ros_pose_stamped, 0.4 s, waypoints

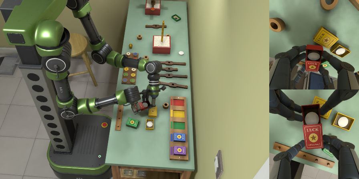R 405 -92 828, 16 7 -98, 43 -91 0, 43, tips 0 -31 146, 12 30 146, -12 30 146. L 477 -58 827, -24 -11 -97, 43 -91 0, 39, tips 0 28 145, 12 -27 147, -12 -28 147. Base. Camera 481 -1127 2259, -5 63 -77, 100 7 0
right_pose: {position: {x: 0.4052, y: -0.0917, z: 0.8285}, orientation: {x: -0.972, y: -0.217, z: -0.088, w: 0.017}}
right_gripper: {position: 0.0432}
right_thumb: {thumb_x: 0.0000, thumb_y: -0.0307, thumb_z: 0.1457}
right_index: {index_x: 0.0115, index_y: 0.0295, index_z: 0.1463}
right_middle: {middle_x: -0.0115, middle_y: 0.0295, middle_z: 0.1462}
left_pose: {position: {x: 0.4769, y: -0.0576, z: 0.8272}, orientation: {x: 0.968, y: 0.216, z: -0.128, w: 0.026}}
left_gripper: {position: 0.0385}
left_thumb: {thumb_x: 0.0000, thumb_y: 0.0282, thumb_z: 0.1448}
left_index: {index_x: 0.0115, index_y: -0.0273, index_z: 0.1465}
left_middle: {middle_x: -0.0115, middle_y: -0.0275, middle_z: 0.1466}
base: {forward: 0.0000, left: 0.0000, turn_left: 0.000}

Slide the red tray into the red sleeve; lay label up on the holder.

right_pose: {position: {x: 0.4067, y: -0.0903, z: 0.8294}, orientation: {x: -0.972, y: -0.217, z: -0.087, w: 0.018}}
right_gripper: {position: 0.0287}
right_thumb: {thumb_x: 0.0000, thumb_y: -0.0212, thumb_z: 0.1440}
right_index: {index_x: 0.0115, index_y: 0.0212, index_z: 0.1448}
right_middle: {middle_x: -0.0115, middle_y: 0.0224, middle_z: 0.1454}
left_pose: {position: {x: 0.4702, y: -0.0605, z: 0.8271}, orientation: {x: 0.967, y: 0.216, z: -0.130, w: 0.026}}
left_gripper: {position: 0.0238}
left_thumb: {thumb_x: 0.0000, thumb_y: 0.0186, thumb_z: 0.1425}
left_index: {index_x: 0.0115, index_y: -0.0199, index_z: 0.1451}
left_middle: {middle_x: -0.0115, middle_y: -0.0205, middle_z: 0.1452}
